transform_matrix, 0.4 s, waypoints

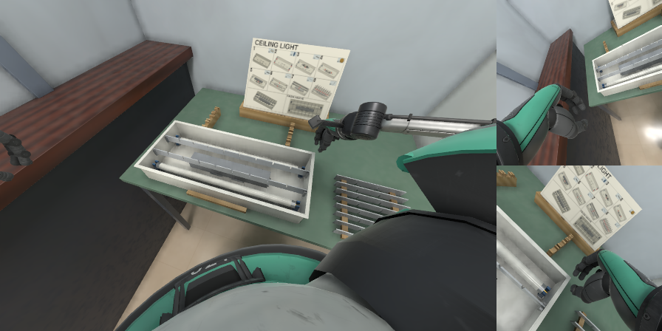R 349 -411 173, 2 -1 -100, 89 -46 3, 15, tips 15 31 125, 24 62 125, 6 61 125, -10 41 66, -21 39 60. L 408 309 341, 0 0 -100, -94 35 0, 18, tips 15 -30 124, 24 -63 125, 6 -64 125, -10 -40 66, -21 -40 59. Base. Head -22 53. Camera 80 -28 593, 54 -23 -81, -38 -93 1
right matrix: 0.460 0.888 0.021 0.349 0.888 -0.460 -0.014 -0.411 -0.002 0.025 -1.000 0.173; gripper: 0.015; thumb: 0.015 0.031 0.125; index: 0.024 0.062 0.125; middle: 0.006 0.061 0.125; ring: -0.010 0.041 0.066; little: -0.021 0.039 0.060
left matrix: -0.349 -0.937 0.000 0.408 -0.937 0.349 0.002 0.309 -0.002 0.001 -1.000 0.341; gripper: 0.018; thumb: 0.015 -0.030 0.124; index: 0.024 -0.063 0.125; middle: 0.006 -0.064 0.125; ring: -0.010 -0.040 0.066; little: -0.021 -0.040 0.059
base: 0.000 0.000 0.000
head: -0.386 0.918

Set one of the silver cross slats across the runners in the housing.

right matrix: 0.577 0.815 0.046 0.268 0.817 -0.576 -0.028 -0.525 0.004 0.053 -0.999 0.119; middle: 0.006 0.062 0.125; ring: -0.010 0.041 0.067; little: -0.021 0.040 0.060
left matrix: -0.349 -0.937 0.000 0.408 -0.937 0.349 0.003 0.309 -0.003 0.001 -1.000 0.341; thumb: 0.015 -0.030 0.125
